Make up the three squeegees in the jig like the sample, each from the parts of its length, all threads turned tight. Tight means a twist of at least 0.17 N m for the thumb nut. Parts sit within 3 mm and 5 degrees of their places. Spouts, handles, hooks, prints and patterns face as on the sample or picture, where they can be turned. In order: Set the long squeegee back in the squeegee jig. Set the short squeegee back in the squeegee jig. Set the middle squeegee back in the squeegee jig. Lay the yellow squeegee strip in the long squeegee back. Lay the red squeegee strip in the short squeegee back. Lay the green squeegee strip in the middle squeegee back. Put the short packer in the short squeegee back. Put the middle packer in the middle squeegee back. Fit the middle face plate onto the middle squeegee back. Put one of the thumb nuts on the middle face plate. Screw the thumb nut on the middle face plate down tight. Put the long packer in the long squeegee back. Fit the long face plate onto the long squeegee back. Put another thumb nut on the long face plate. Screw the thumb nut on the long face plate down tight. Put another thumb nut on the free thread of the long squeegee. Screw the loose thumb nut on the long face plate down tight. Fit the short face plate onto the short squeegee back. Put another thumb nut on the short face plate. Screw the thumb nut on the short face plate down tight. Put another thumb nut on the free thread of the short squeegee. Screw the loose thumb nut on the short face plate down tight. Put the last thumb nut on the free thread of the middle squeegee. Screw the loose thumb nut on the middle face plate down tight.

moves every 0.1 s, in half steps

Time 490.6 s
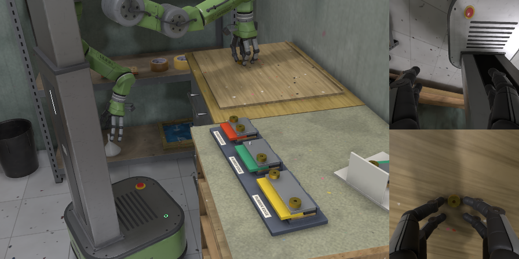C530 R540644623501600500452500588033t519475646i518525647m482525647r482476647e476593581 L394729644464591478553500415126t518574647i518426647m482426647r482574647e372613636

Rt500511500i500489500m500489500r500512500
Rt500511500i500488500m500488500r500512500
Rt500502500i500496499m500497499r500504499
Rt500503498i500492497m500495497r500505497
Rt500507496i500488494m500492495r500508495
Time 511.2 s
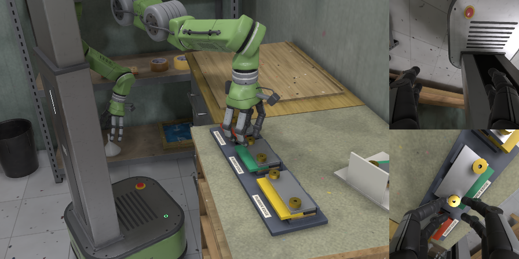C530 R524636470500600500443500418027t518479646i518522647m482521646r482480646e476579531 L394729643464591478553500415126t518574647i518426647m482426647r482574647e372614636

R493502493500430500500
R496500496500462500500
hold
R499498501
hold
Rt500502500i500497500m500498500r500502500
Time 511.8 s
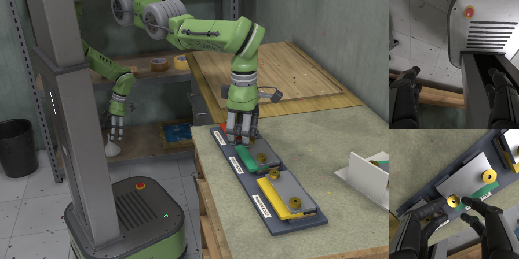C530 R523636469500600500464500407027t518479646i518522647m482521646r482480646e476577530 L394729643464591478553500415126t518574647i518426647m482426647r482574647e372614636

Rt500508500i500495500m500496500r500504500
R500498503t500504500
R500498503500504500500i500495500m500496500r500504500
R500498503500512500500t500498500i500500499m500496501r500504501
R502498504500528500500m500496501r500504501
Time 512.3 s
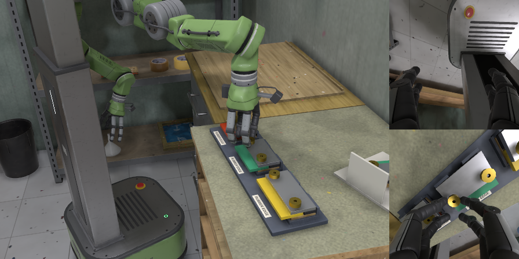C530 R523636469500600500458500409022t518481647i518519647m482516647r482485647e476577530 L394729643464591478553500415126t518574647i518426647m482426647r482574647e372614636

R503498508500548500500t500501500i500498499m500498500r500501500
R506500511500576500500t500505499i500492499m500496498r500504498
R510500512500602500500t500509497i500487497m500492496r500508496
R513498512500616500500t500510496i500485495m500489495r500511495
R516498510500618500500
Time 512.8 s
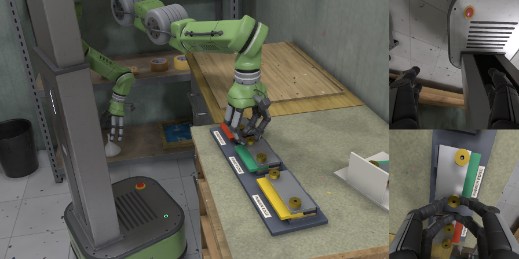C530 R526636472500600500406500467018t518483646i518517647m482507643r482493643e477581531 L394729643464591478553500415126t518574647i518426647m482426647r482574647e372614636

R517498505500620500500t500510497i500485495m500494498r500506498
R518498501500620500500
R517498497500620500500
R515498495500618500500i500485494
R514498491500618500500
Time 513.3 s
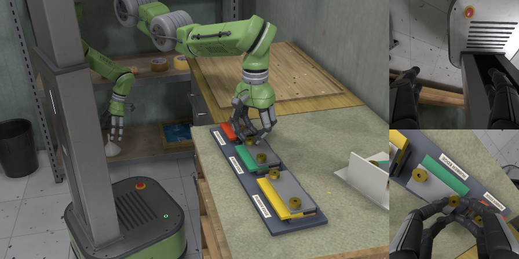C530 R530636471500600500425500566017t518484647i518517647m482506644r482494643e480585529 L394729643464591478553500415126t518574647i518426647m482426647r482574647e372614636

R511498488500620500500
R508498486500620500500
R504498484500618500500
R501498484499620501500
R497500483499620501500
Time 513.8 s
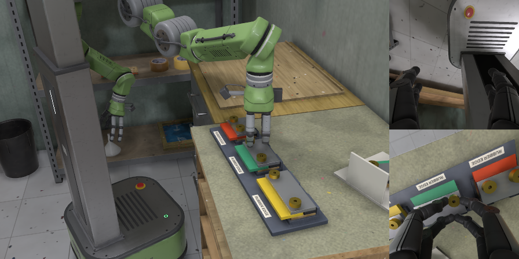C530 R532637467500600500522500597017t518483647i518517647m482506644r482494643e483588525 L394729643464591478553500415126t518574647i518426647m482426647r482574647e372614636

R493498485500618500500
R490498488499618499500e498506490
R486498489500620500500e494504494
R484498493500618500500
R483498495500618500500
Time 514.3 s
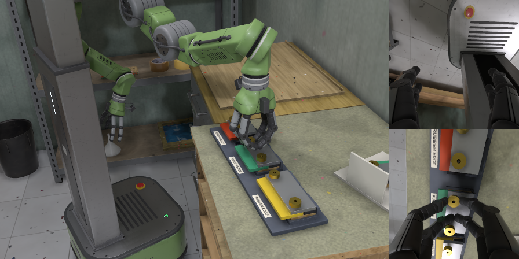C530 R529637464500600500596500529017t518483647i518516646m482506644r482494643e482590523 L394729643464591478553500415126t518574647i518426647m482426647r482574647e372614635

R482498499500620500500
R482498502500620500500
R483500506500618500500
R485500510500620500500
R485498513500620500500
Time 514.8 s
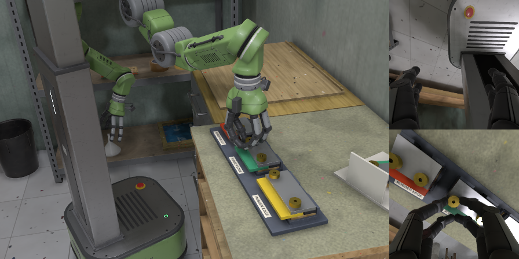C530 R524637465500600500571500430017t518483647i518516646m482506644r482494643e480595524 L394729643464591478553500415126t518574647i518426647m482426647r482574647e372614635

R488498516500618500500
R492500517500614500500
R496498516500596500500
R497498511500570500500
R499500507500538500500
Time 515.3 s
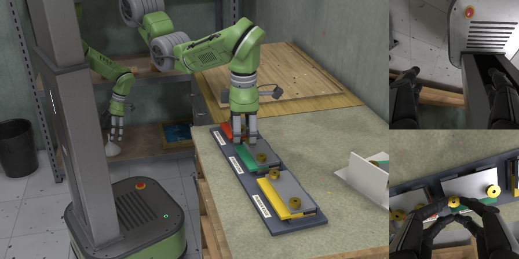C530 R523637468500600500497500400017t518483647i518516646m482506644r482494643e479599526 L394729643464591478553500415126t518574647i518426647m482426647r482574647e372614635

R499498504500514500500
hold
hold
R499498501500498500500t500507497i500489496m500497498r500503498
R499498501500496500500t500503499i500496499m500499499r500501499
R499498501500492500500t500499500i500501500m500501500r500499500
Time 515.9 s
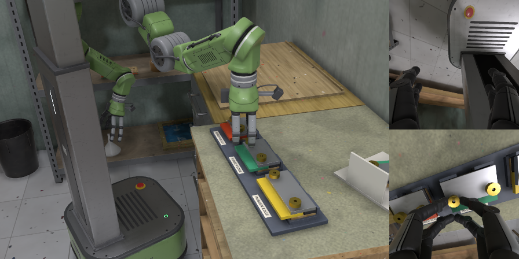C530 R523637468500600500496500400018t518483647i518517647m482507643r482494643e479599526 L394729643464591478553500415126t518574647i518426647m482426647r482574647e372614635

R499498499500484500500t500499500i500501500m500501500r500499500
R500496497500468500500t500498500i500502500m500502500r500498500
R500494494500450500500t500497500i500502500m500503500r500497500
R501494490500424500500t500495500i500504500m500507501r500493501
R504496487500400500500t500497500m500510502r500490502
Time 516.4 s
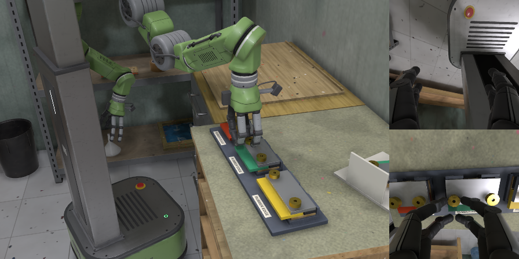C530 R523636466500600500532500405025t518479647i518520647m482510644r482490644e479597525 L394729643464591478553500415126t518574647i518426647m482426647r482574647e372614635

R510498487499386499500t500499500m500510503r500490503
R511498488499384499500i500499500m500507502
R514498491500386500500m500504501r500495501
R515496495500386500500i500499500
R517498500500386500500r500498500
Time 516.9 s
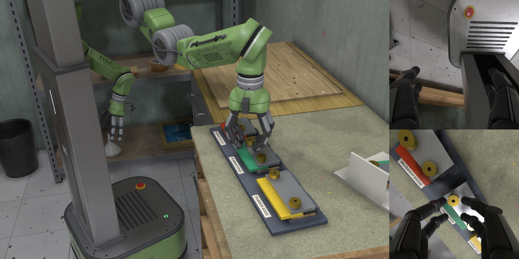C530 R527636463500600500597500478027t518478647i518521647m482520646r482480646e481593522 L394729643464591478553500415126t518574647i518426647m482426647r482574647e372614635

R516498504500386500500m500501500
R516496507499386499500
R513498510499384499500e503480506 Le500498500
R512498511500386500500
R510498515500384500500
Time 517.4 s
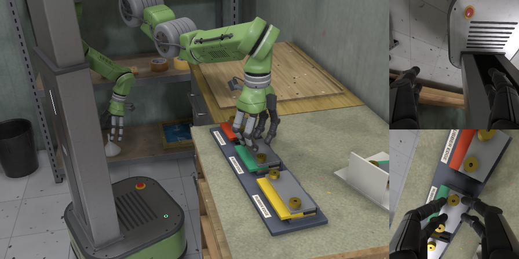C530 R531636465500600500569500572027t518478647i518521647m482521646r482479646e483588523 L394729643464591478553500415126t518574647i518426647m482426647r482574647e372614635

R508498518500386500500
R505500518500384500500
R500498517500384500500
R496498518500384500500
R493498519500386500500
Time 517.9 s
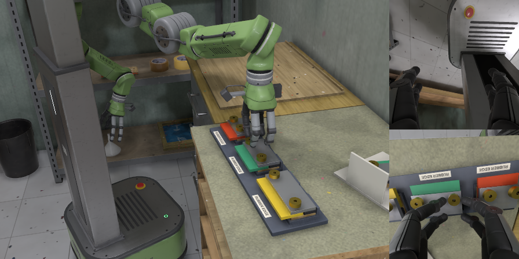C530 R532636469500600500474500597027t518478647i518521647m482521646r482479646e482586526 L394729643464591478553500415126t518574647i518426647m482426647r482574647e372614636

R489498517500386500500
R486498514500386500500
R485498510500384500500
R483498509500384500500
R482498505500384500500
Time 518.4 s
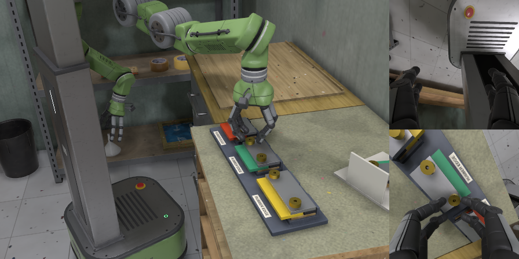C530 R529636472500600500404500527027t518478647i518521647m482521646r482479646e479583530 L394729643464591478553500415126t518574647i518426647m482426647r482574647e372614636

R482498502500386500500
R482500499500386500500
R483502495500384500500
R484502490500388500500
R488502492500408500500
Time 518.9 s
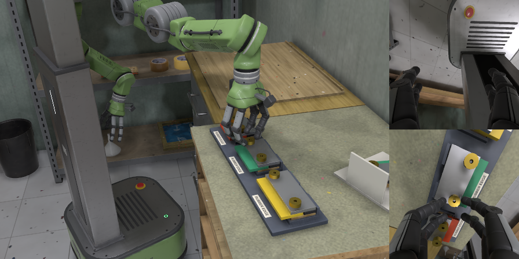C530 R524636471500600500426500432027t518478647i518521647m482521646r482479646e476579531 L394729643464591478553500415126t518574647i518426647m482426647r482574647e372614636

R491502495500432500500
R494500497500464500500
R497498500
R499498501500498500500
hold
